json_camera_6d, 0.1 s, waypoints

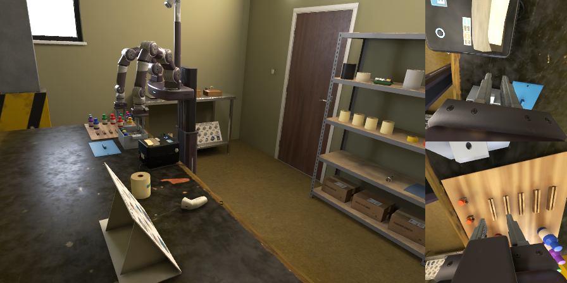R -726 -191 2268, -4 94 33, -88 12 -47, 46. L -458 -89 1805, -4 94 33, -88 12 -47, 22. Base. Camera 1622, 5 -94 -33
{"right": {"position": [-0.726, -0.191, 2.268], "rotation": [0.482, 0.305, -0.821, -0.875, 0.122, -0.468], "gripper": 0.046}, "left": {"position": [-0.458, -0.089, 1.805], "rotation": [0.481, 0.314, -0.819, -0.876, 0.124, -0.466], "gripper": 0.022}, "base": [0.000, 0.000, 0.000]}

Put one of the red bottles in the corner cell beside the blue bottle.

{"right": {"position": [-0.766, -0.226, 2.361], "rotation": [0.487, 0.315, -0.815, -0.872, 0.128, -0.472], "gripper": 0.046}, "left": {"position": [-0.458, -0.090, 1.805], "rotation": [0.481, 0.312, -0.819, -0.876, 0.125, -0.466], "gripper": 0.022}, "base": [0.000, 0.000, 0.000]}
